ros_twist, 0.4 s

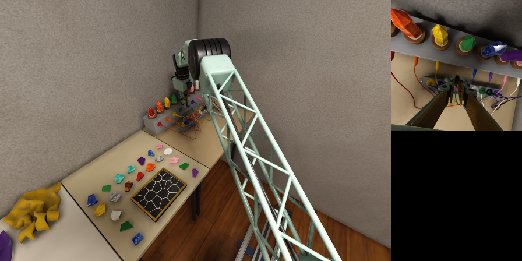R 1114 249 156, 19 -3 -98, 81 -56 17, 11. Base. Head -2 40. Camera 65 207 774, 77 -3 -64, -4 -100 0

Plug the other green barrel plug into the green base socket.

twist: {linear: {x: 0.024, y: 0.018, z: -0.104}, angular: {x: 0.02, y: 0.00, z: -0.15}}
gripper: {position: 0.000}
cmd_vel: {linear: {x: 0.000, y: 0.000}, angular: {z: 0.000}}
head: {pan: 0.00, tilt: 0.00}
